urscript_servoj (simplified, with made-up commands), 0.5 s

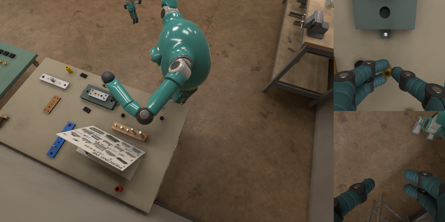R joints 37 126 -17 129 123 -78 -77, 290 -368 1069, 0 0 -100, -34 94 0, 40, tips 0 -29 145, 12 28 146, -12 28 146. L joints 71 65 -46 111 -94 101 -64, 438 239 961, 0 1 -100, -54 -84 -1, 3, tips 0 11 146, 12 -9 146, -12 -11 146. Torso joints 471. Base. Camera 170 826 1983, -3 -40 -92, -99 13 -2
right: servoj([0.6482, 2.1978, -0.2994, 2.2564, 2.1545, -1.3557, -1.3380])
right: rq_move(174)
right: set_thumb([0.000, -0.029, 0.145])
right: set_index([0.012, 0.028, 0.146])
right: set_middle([-0.012, 0.028, 0.146])
left: servoj([1.2319, 1.1370, -0.8110, 1.9350, -1.6338, 1.7707, -1.1168])
left: rq_move(248)
left: set_thumb([0.000, 0.011, 0.146])
left: set_index([0.012, -0.009, 0.146])
left: set_middle([-0.012, -0.011, 0.146])
set_torso([0.471])
set_base([0.000, 0.000, 0.0000])

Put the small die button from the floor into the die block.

right: servoj([0.6530, 2.2004, -0.3038, 2.2568, 2.1567, -1.3534, -1.3403])
left: servoj([1.4776, 0.8661, -0.9704, 1.4638, -1.7113, 1.7635, -1.2322])
left: rq_move(255)
left: set_thumb([0.000, 0.007, 0.144])
left: set_index([0.012, -0.006, 0.145])
left: set_middle([-0.012, -0.006, 0.144])
